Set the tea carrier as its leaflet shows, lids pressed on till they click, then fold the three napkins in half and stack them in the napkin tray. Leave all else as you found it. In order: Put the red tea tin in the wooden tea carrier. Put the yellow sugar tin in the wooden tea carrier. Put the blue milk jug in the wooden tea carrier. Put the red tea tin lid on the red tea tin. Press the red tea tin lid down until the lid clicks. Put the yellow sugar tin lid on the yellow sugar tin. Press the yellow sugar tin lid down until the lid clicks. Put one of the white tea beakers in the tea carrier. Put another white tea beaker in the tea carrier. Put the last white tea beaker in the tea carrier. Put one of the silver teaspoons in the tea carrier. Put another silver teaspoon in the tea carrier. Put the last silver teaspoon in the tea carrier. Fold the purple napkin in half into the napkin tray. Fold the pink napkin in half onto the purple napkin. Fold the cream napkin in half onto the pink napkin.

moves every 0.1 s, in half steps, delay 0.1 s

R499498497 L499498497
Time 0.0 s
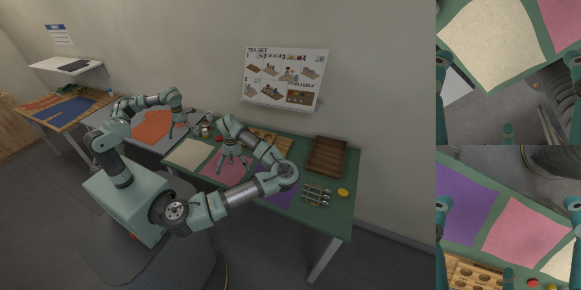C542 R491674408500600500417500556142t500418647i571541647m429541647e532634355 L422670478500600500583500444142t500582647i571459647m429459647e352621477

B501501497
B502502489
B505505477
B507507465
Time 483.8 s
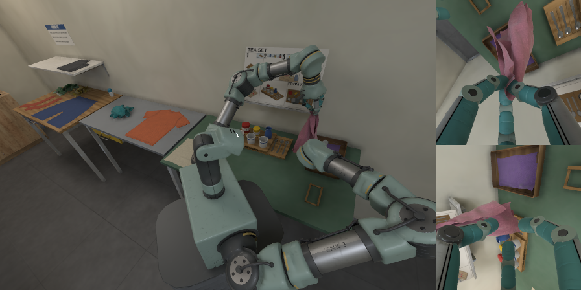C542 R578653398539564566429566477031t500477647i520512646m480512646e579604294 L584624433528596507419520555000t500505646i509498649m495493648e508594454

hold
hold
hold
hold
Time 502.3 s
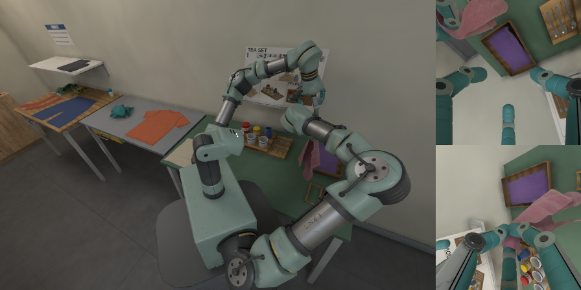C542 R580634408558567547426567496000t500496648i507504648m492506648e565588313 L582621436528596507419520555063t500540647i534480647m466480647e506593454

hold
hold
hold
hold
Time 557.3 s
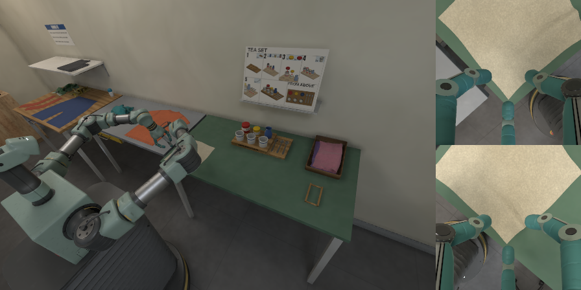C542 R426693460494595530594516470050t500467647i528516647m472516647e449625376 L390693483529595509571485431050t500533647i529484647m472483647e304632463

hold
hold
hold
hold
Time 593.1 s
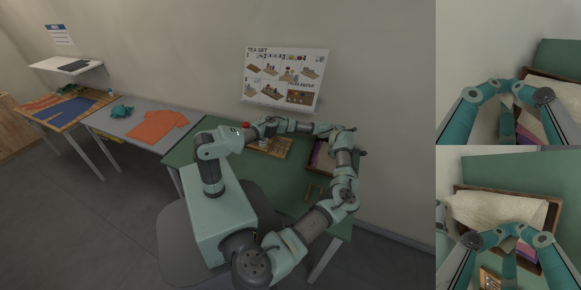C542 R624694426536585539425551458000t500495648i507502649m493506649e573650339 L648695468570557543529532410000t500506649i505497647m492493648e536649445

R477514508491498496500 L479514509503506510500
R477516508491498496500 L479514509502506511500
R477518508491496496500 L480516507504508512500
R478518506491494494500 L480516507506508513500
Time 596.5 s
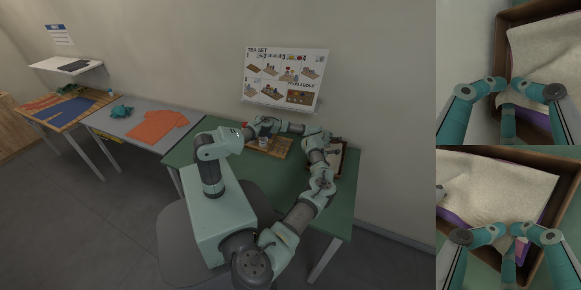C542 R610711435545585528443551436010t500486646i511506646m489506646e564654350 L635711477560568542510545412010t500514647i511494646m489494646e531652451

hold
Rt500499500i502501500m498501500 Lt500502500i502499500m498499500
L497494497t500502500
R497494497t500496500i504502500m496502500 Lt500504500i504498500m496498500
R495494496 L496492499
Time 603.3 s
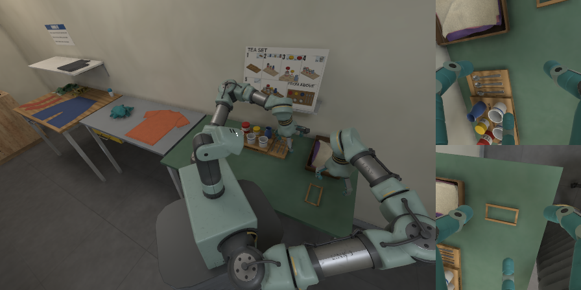C542 R592666371520597513422524442099t500442647i550529646m450528646e585620294 L563666433529594516484521404099t500558647i549471647m450471647e494609470

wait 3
R499498497
hold
R499500497 L499498497
R499500497
hold
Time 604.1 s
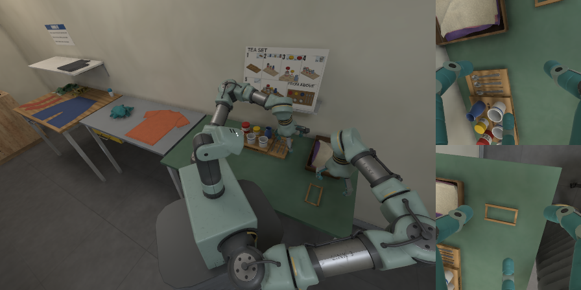C542 R592666370520597513422523442099t500442647i550529646m450529646e585620294 L563666433528595515483520404099t500558647i550471647m450471647e493609470

L499498497
hold
hold
hold
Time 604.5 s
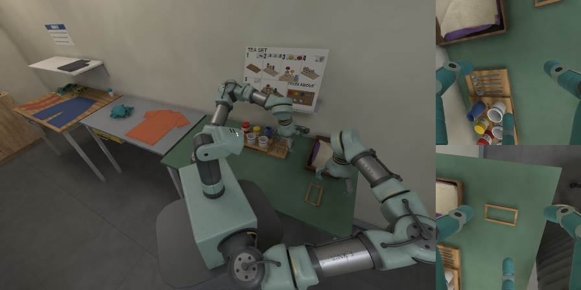C542 R592666370520597513422523442099t500442647i550529646m450529646e585620294 L563666433528595515483520404099t500558647i550471647m450471647e494609470

hold
hold
hold
hold
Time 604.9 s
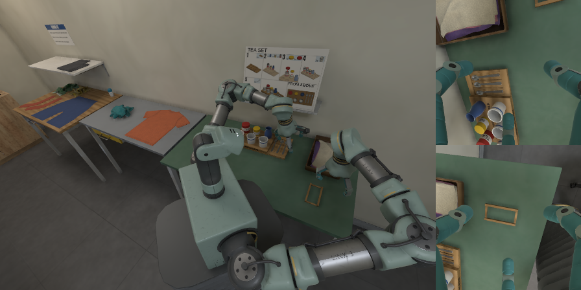C542 R592666370520597512422523442099t500442647i550529646m450529646e585620294 L563666433528595515483520404099t500558647i550471647m450471647e494609470

done
